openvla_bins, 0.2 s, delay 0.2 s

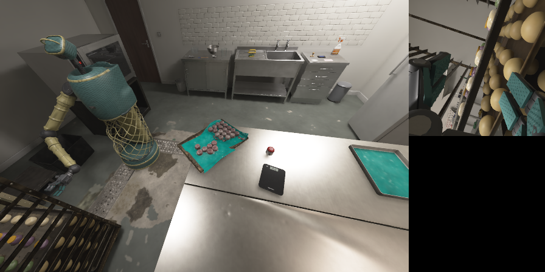R -1274 473 1146, -9 66 -75, 3 75 66, 80. Base. Camera 1826, -5 -68 -73

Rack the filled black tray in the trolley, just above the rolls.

done
